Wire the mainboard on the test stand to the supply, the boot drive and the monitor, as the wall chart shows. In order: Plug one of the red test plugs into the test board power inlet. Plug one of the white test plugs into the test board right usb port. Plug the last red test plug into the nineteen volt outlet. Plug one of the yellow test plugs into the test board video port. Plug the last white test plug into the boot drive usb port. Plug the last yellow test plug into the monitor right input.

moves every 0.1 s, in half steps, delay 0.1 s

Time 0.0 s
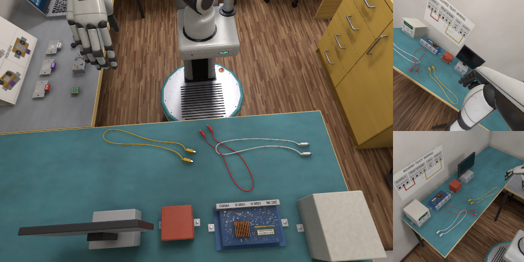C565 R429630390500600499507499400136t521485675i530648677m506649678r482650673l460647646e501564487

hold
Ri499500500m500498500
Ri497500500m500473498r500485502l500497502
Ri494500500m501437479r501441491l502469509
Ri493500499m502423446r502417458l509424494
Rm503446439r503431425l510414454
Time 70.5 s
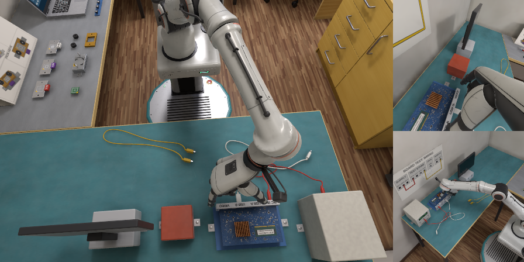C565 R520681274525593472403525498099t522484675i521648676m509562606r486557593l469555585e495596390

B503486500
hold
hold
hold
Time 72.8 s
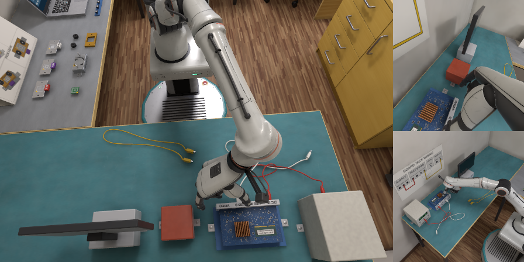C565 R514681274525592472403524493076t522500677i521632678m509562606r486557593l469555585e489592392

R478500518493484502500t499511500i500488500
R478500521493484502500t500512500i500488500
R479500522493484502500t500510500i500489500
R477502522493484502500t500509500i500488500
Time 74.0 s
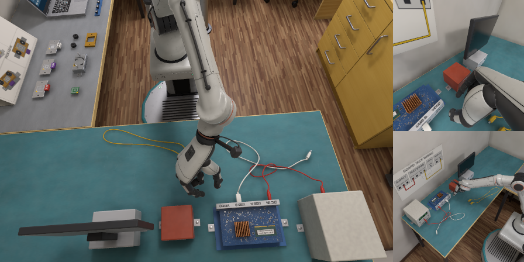C565 R501683286533589469412517455019t521535677i522590678m509562605r486557593l469555585e478575411

R459502544489470500500t501506498i502489498m500500498r500500499l501500498
R454502550487468499500t500502500i500499500m500501500r500500501l501500500
R454502552487466499500m500500501
R455502554487466499500t500502501m500500501l500500501
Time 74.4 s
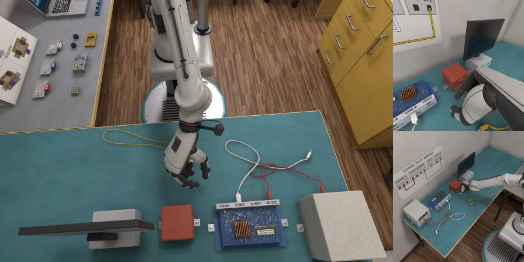C565 R493684295541586469426511434009t522543676i523584678m509562605r486557593l470555584e469569424

R455500554487466499500t500505499i500496499r500500499
R455500557490464499500t500503500i500501500r499500500
R457498555493464499500
R457500555493464499500
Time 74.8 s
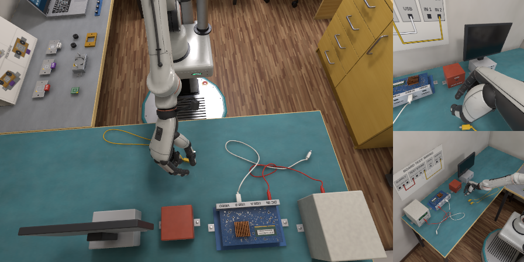C565 R483684307549584474447505415006t522546676i522585678m509562605r486557594l470555585e463566434

R459506558493466499500
R464520556494468497500
R470536549494470497500
R484548526497482497500
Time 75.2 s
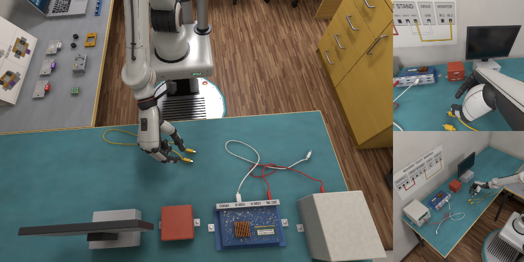C565 R476687319554582483470500405007t522546677i522587678m509562606r485557594l470555585e460566435

R497548506500494500500
R504534498
R503514500
R500502500
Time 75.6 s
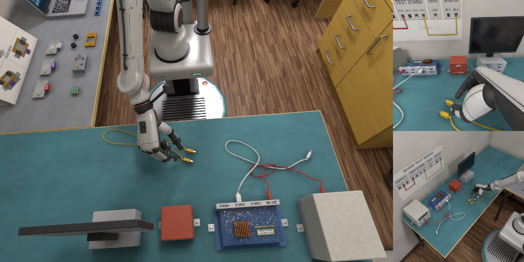C565 R475695321555582486475500403007t522546677i522587678m509562606r485557594l470555585e458567428

hold
hold
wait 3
R501500501
hold
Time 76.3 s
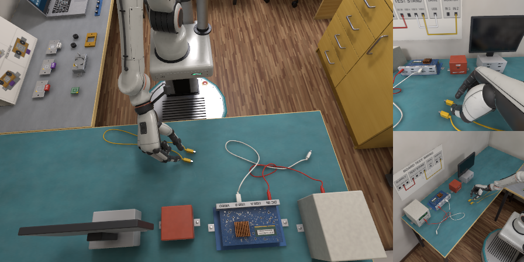C565 R475696321555582485475500403007t522546677i522587678m509562606r485557594l470555585e458567428

hold
hold
R520506491501502499500
R535518480501504499500
R529530486
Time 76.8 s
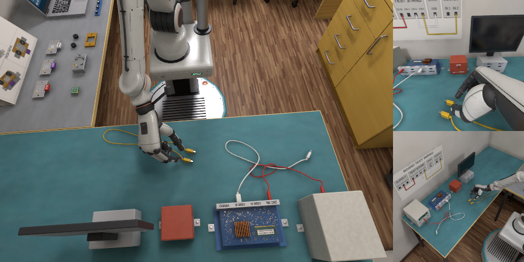C565 R477696320556582485474500403007t522546677i522587678m509562606r485557594l470555585e458568427

R513534495
R501528501
R499518501
R499512501
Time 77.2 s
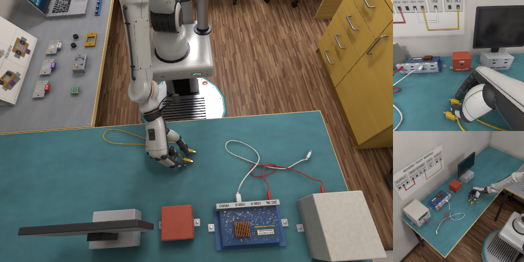C565 R481703318556582485473501404007t522546677i522587678m509562606r485557594l470555585e458570419

R500510503
hold
hold
Rt499499500
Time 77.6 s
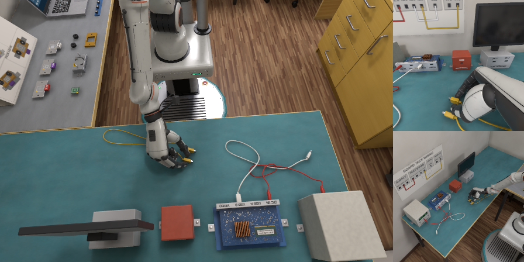C565 R481705318556582485473501404006t522547677i522587678m509562606r485557594l470555585e458571418

hold
Rt499502500i500497500
R501500501t499505500i500495500
hold
R500500500t499506500i500495500
R500500500t499506499i501495500
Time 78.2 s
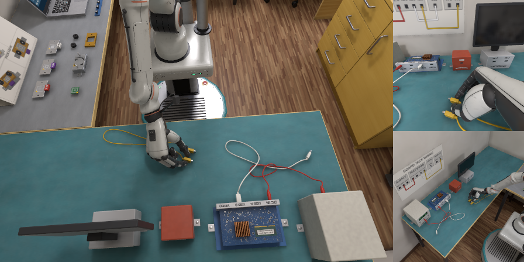C565 R481705318556582485473501404002t522549677i522582678m509562605r485557594l470555585e458571418

Rt499507499i501497500
Rt499506498i501496498
Rt500513496i502488496m500500497r500500497l501501497
Rt501520493i503481493m500499495r500500496l501500496
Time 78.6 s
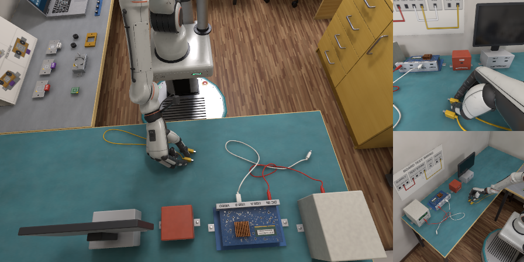C565 R481705318556582485473501404000t523552677i523581678m509562605r485557594l470555585e458571418

Rt501521493i504478492r500500496l501501496
Rt500515495i502485494m500500495r500500496l501501496
Rt499509498i500491497m500500495r500501496
Rr500501496l501501497
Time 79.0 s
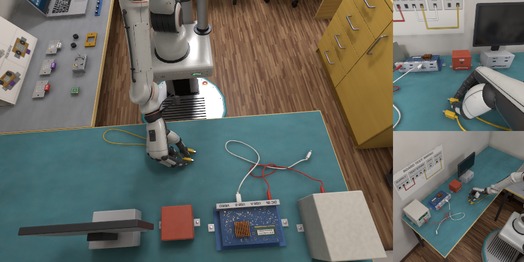C565 R481705318556582485473501404000t523553677i523580678m509561599r486557588l470557579e458571418

Rt500509497m500500496r500501496l500501497
R500496503t500511496i502488496m500500496r500501496l500501497
R500478503t500509497i502489496m500500496r500501496l500501497
R503456503m500500496r500501496l500501497
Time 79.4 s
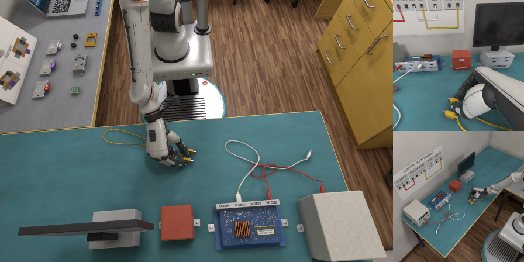C565 R481704318556582485473501404000t522553676i523580678m509562594r486558583l469558576e459570420

R508442500501510499500t500510497i502489496m500501497l500501497
R513440495504520493500m500501497r499502498
R517456494507528490500t501512496i502487495m500502498
R521474492508532488500t501514496i502485495
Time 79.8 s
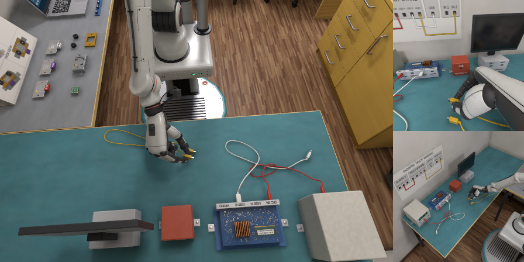C565 R483692317557580481463503407000t522553677i523580678m509563590r486560580l469559572e462566431

R524486495509532487500t501516495i503483494r500501499
R523490496509530487500t501518494i503481493
R520492497512530487500t502520493i504479492
R520490497512528487500
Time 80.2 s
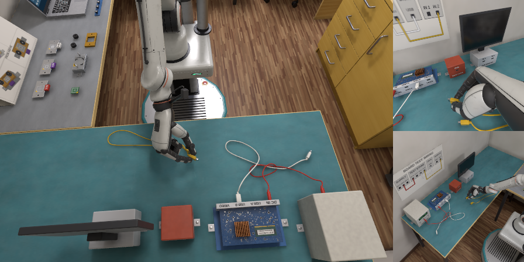C565 R488690316559576472443515419000t522553676i523580678m509564589r486561579l469559572e464566435

R516492498510520490500
R508496500507512493500
R504498498505508494500
R503496497504508496500
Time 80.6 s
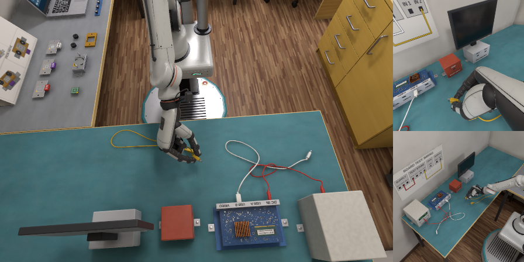C565 R491688315560573469433525430000t523554676i524580678m509564589r486561579l469559572e465565436

R503494497504508496500t501513496i501485495
R506494500505508494500t501508498i501490497m500500499
R508494500510514490500i501490497
R513490498514520483500
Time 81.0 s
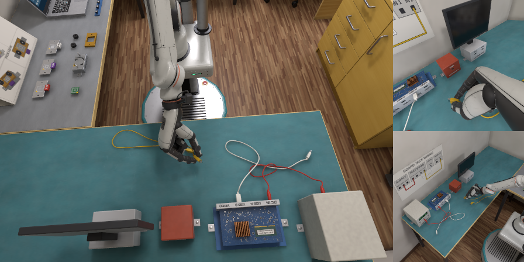C565 R492687314561572467429530436000t522553677i523580678m509564589r486561579l469559572e465565436

R514488497518522478500t501510497i501488496
R513488495519522474500t502513496i502486495m500500501
R513488495518520475500t502515495i503484494
R511488497518520475500t502517494i503482493
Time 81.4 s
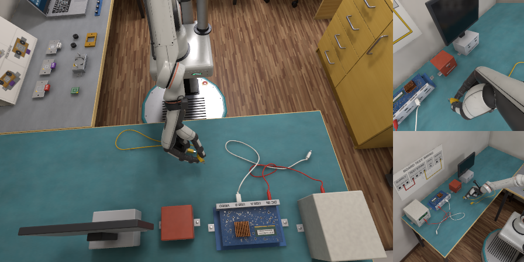C565 R495685313566566465427549453000t523553677i523580678m509564589r486561579l469559572e466565435

R511488497518518475500t502519493i503480492
R507490496518516475500t502520493i503479492
R508490494517516473500
R508492494516516471500
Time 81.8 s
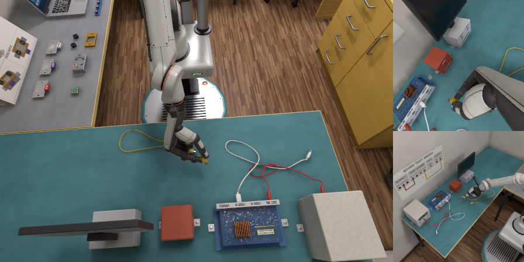C565 R498682312573557463432568471000t523553676i523579678m509564589r486561579l469559572e465566433

R508496494516516471500
R510500495516514471500
R512502493516514471500
R514506491516514471500
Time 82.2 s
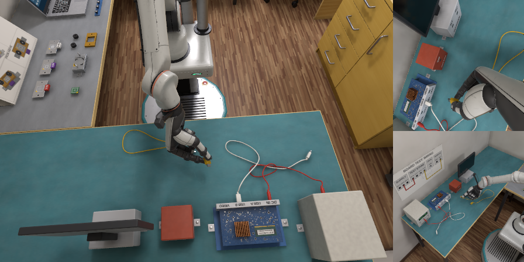C565 R501681310580545460447584488000t523553676i523579678m509564589r486561579l469559572e465567428

R514506491516514471500
R515508492517514470500
R515508490515512470500t501521493
R515512490515512470500
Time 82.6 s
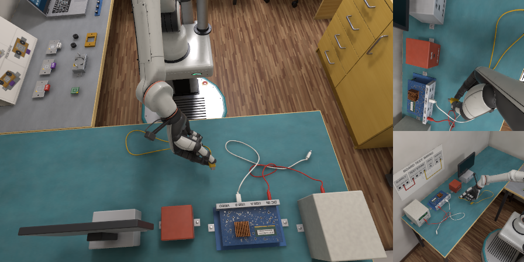C565 R505682308584533456466594505000t523553676i523579678m509564589r486561579l469559572e464570421

R517512488515514470500
R517514485515514470500
R518516481515514470500
R518518475515514470500
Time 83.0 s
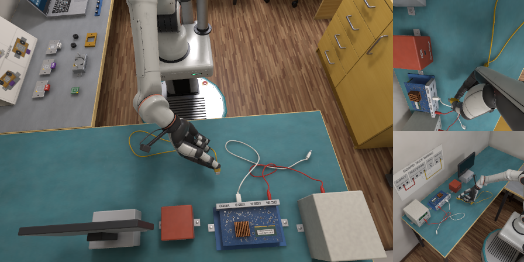C565 R509684304585519450489598518000t522554676i523580678m509564589r486561579l469559572e463574412

R517528464512510476500
R513542451509506481500
R507544449505504491500
R503534453
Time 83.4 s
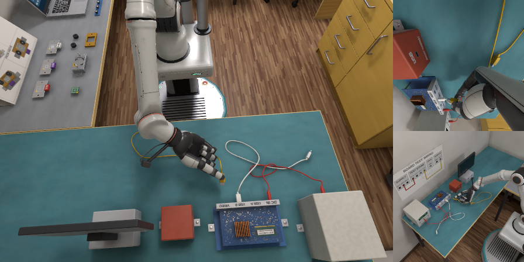C565 R513690294583509446507596527000t522554676i523580678m509564589r486561579l469559572e462582398

R502516469500500500500
R500506486
R498502496
Rt500514496i502485495m500500499
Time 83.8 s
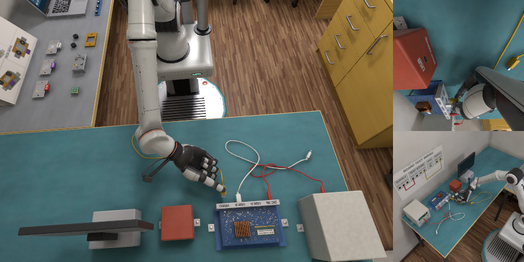C565 R513694288583509446508596527000t522554676i523580678m509564589r486561579l469559572e462586394

Rt500509497i502490497
hold
Rt500510497
hold
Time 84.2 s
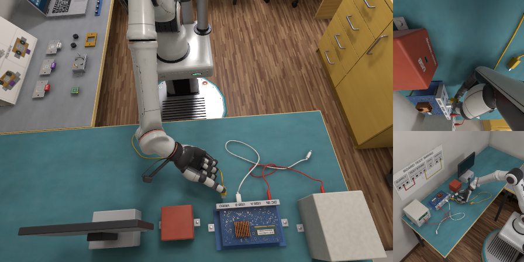C565 R513694288583509445507596527000t522553676i523580679m509564588r486561579l469559572e462586394

hold
R498500496499504499500
R498502490
R500504489499504499500
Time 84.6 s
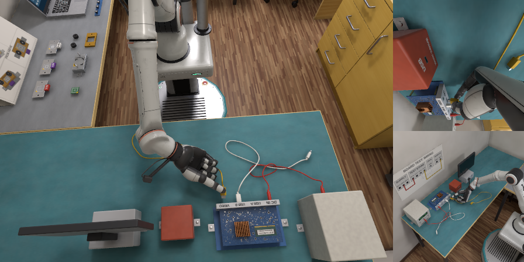C565 R513694287582509444508596527000t522553677i523580679m509564588r486561579l469559572e462586393

R500504489499504499500
R500502492
R498498493
R498496493
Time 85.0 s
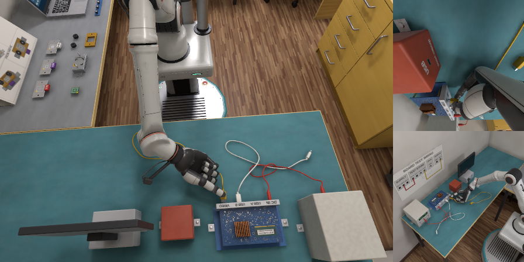C565 R513695284581508443509596526000t522553677i523580679m509564588r486561579l469559572e462587392

R500498494
R500498494
R500496494499502499500t501511497i502487496m500500501
R498498496t501513496i502485495
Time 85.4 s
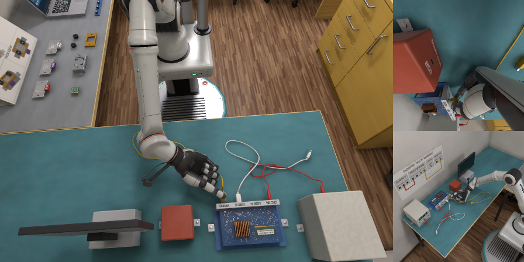C565 R513695283582508443509596526000t521553676i523581679m509564588r486561579l469559572e462588391

Rt501515495i502483494
Rt502517494i503481493
Rt503519493i504479492
Rt503521493i504477491
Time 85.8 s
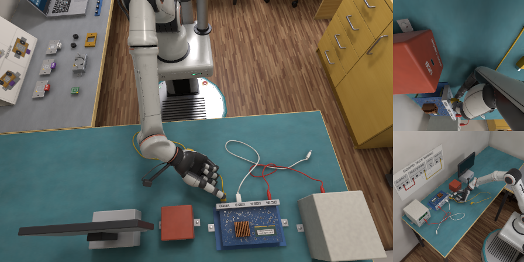C565 R513695283581507442510596526000t521554676i523581679m510564589r486561579l469559572e462588391

hold
hold
R498496496
R500498494
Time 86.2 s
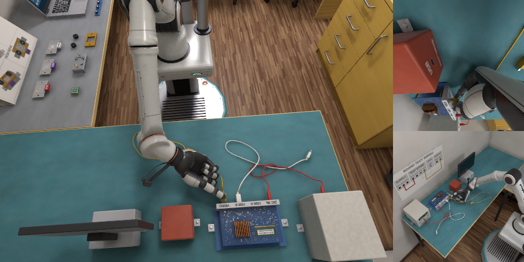C565 R513695283581507442510596526000t521555676i523581679m510564589r486561579l469559572e462588391

R500498494
hold
R500496494
hold
hold
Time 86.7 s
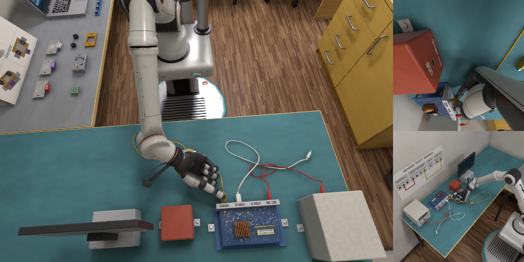C565 R513695282581507442510596526000t520555676i523581679m510564589r486561579l469559572e462588391

R500496503
R500496511
R501496517
R498496517t502515495i503483494m500500499
R498496511t501509497i502488496
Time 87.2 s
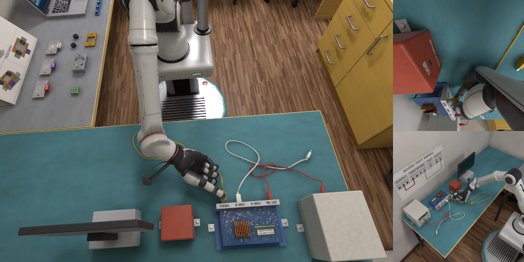C565 R513695284581507442510596526000t521554676i523580679m510564589r486561579l469559572e462587392

hold
hold
hold
hold
R499498499506500497500
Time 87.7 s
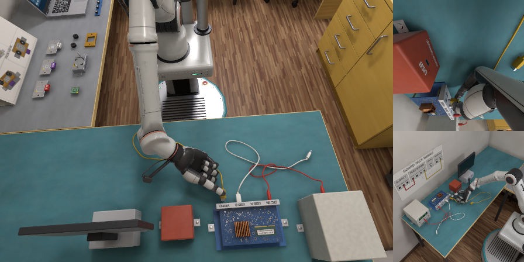C565 R513695285581507442510596526000t521553676i523580679m510564588r486561579l469559572e462586393

R497498494510500495500
R497498492
R498496493501500499500t501512497i502486496m500500501
R500498494t501510497i502488496
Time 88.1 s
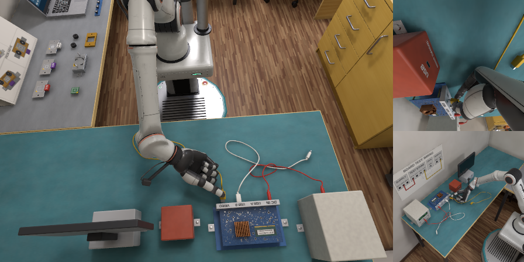C565 R513695284581508442512595530000t521553676i523580679m510564588r486561579l469559572e462588391

R500498494
R500498494t501511497
R500498494t502512497i502487496
Rt502514496i502485495
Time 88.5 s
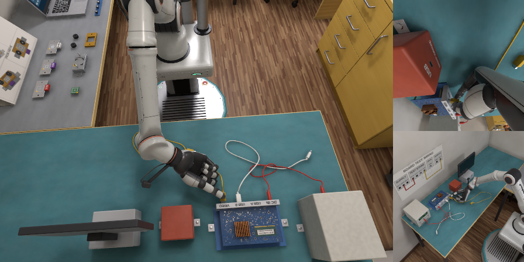C565 R513695283581508442512595530000t520553677i523580679m510564589r486561579l469559572e462589390

Rt503516495i503483494
Rt504517494i504480493
Rt504519493i504478492
Rt504521493i504476491
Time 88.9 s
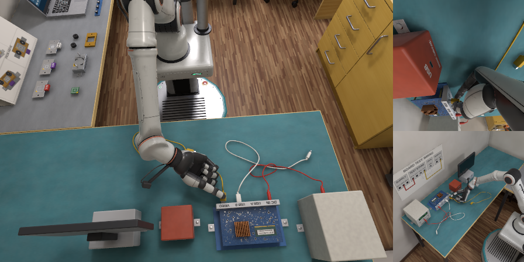C565 R513695283581508442512595530000t519555676i523581679m510564589r486561579l469559572e462589390

hold
hold
R498496493
R498496490
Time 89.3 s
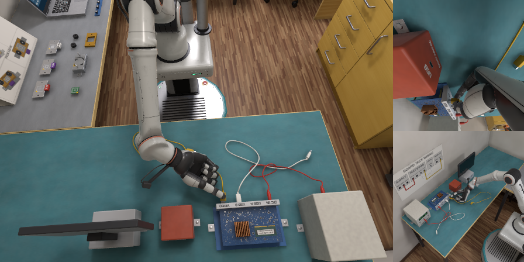C565 R513695283581508442512595530000t519555676i523581679m510564589r486561579l469559572e462589390

hold
hold
hold
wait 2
R499494501
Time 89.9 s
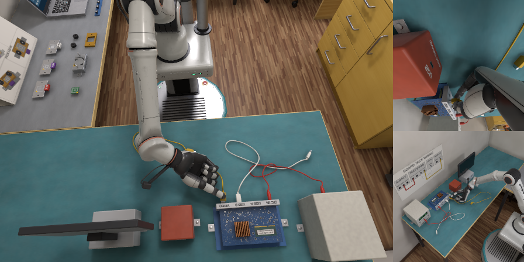C565 R513696282581508443512594531000t518556676i523582679m510564589r486561579l469559572e462589390

R499494510
R498496514
R498496517t504514495i502482493m500500499
R499498513t504509497i501488496
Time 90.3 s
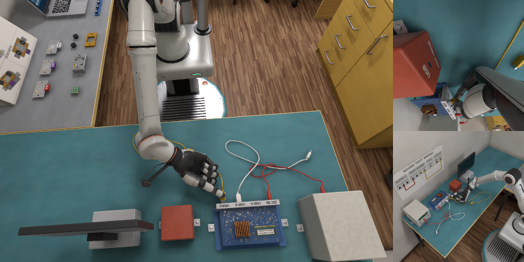C565 R513695284581508442512595530000t519555676i524581679m510564589r486561579l469559572e462587392

hold
hold
Rt502510497
hold
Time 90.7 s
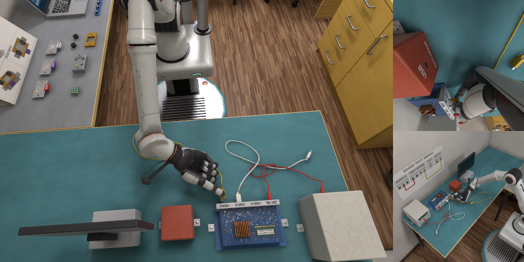C565 R513695285581508442512595530000t521553677i523580679m510564589r486561579l469559572e462587392

hold
R501498499499498499500
R504498496499496499500
R504500493499496499500
R501500493
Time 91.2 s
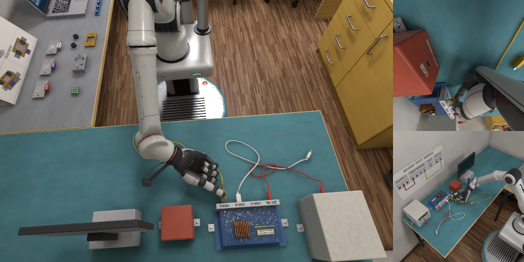C565 R514695284582507444512595530000t521553677i523580679m510564589r486561579l469559572e462588391

R500498494
R500496494
R500498494
R500498494
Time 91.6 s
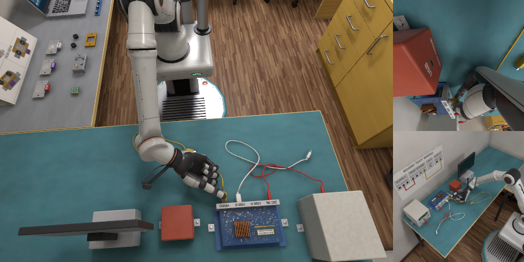C565 R514695283583507444512595530000t520553677i523580679m510564589r486561579l469559572e462589390

Rt502513496i502486495
R500498497t502515496i502484495
Rt503517495i503482494
Rt504519494i504480493
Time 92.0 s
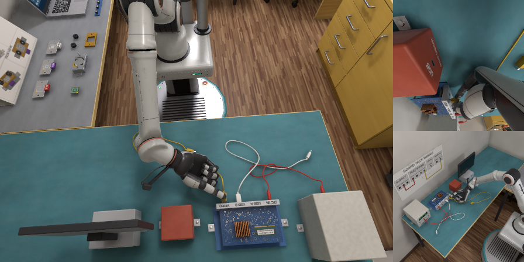C565 R514695282583507444512595530000t519554677i523581679m510564589r486561579l469559572e462590389

Rt504521493i504477492
Rt504522492i504476491
hold
hold
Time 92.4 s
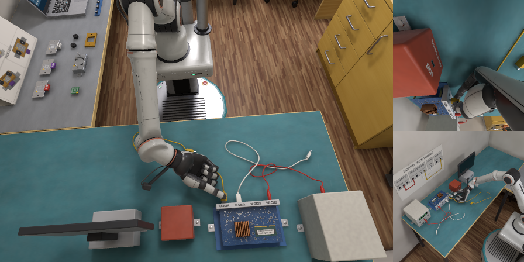C565 R514695283583507444512595530000t520555676i524581679m510564588r486561579l469559572e462590389

hold
R500498494
R501498493
hold
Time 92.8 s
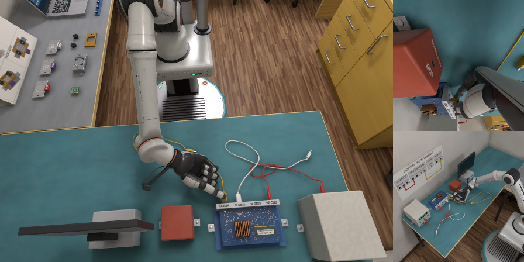C565 R514696282583507444512595530000t519555676i524581679m510564588r486561579l469559572e462590389

hold
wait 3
R500496503
R500494511
R499496516
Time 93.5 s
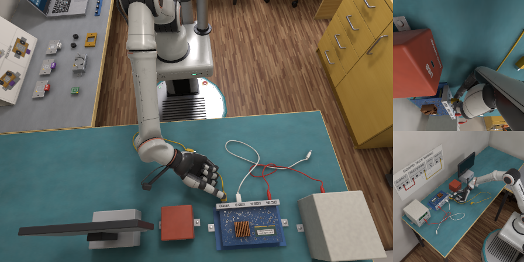C565 R514696283583507444512595530000t520555676i524581679m510564588r486561579l469559572e462589390

R499496518t502515495i501481493
Rt502510497i500487496
hold
hold
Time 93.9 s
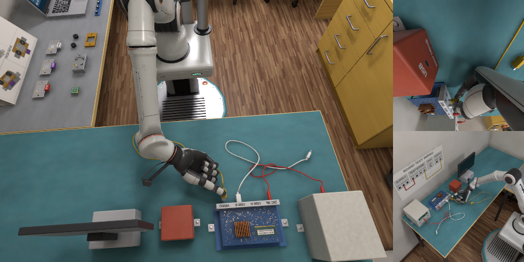C565 R514695285582507444512595529000t519554677i522581679m510564588r486561579l469559572e462588391

hold
hold
R494498500501500499500
R491496497504500498500
R490496496504498498500
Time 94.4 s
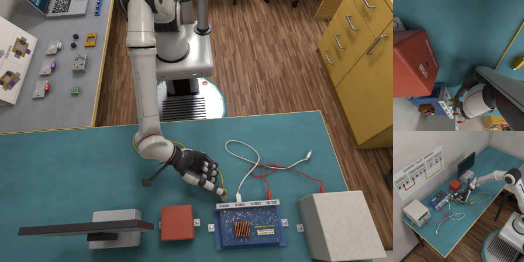C565 R513695285582507444513594531000t519554677i522581679m510564588r486561579l469559572e461588391

R491496495504498498500
R494496495501500499500
R498496496t501511497
R500498494
